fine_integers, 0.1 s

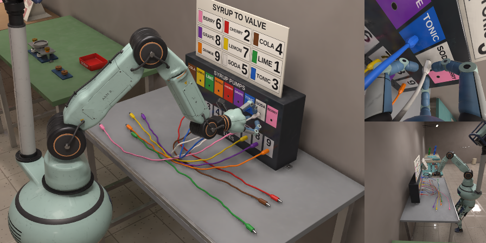R 645 -175 200, 98 0 -21, 10 -86 50, 30, tips 0 -24 132, 20 11 133, -20 12 133. Base. Camera -477 -1204 1101, 52 68 -52, 79 -61 0
64488,-17459,20044,21342,5793,17298,2992,0,-2352,13211,1951,1101,13255,-1977,1171,13276,0,0,0

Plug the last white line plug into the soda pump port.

64504,-17280,20045,21346,5798,17317,2477,0,-2002,13311,1651,951,13255,-1677,921,13276,3,-3,-1
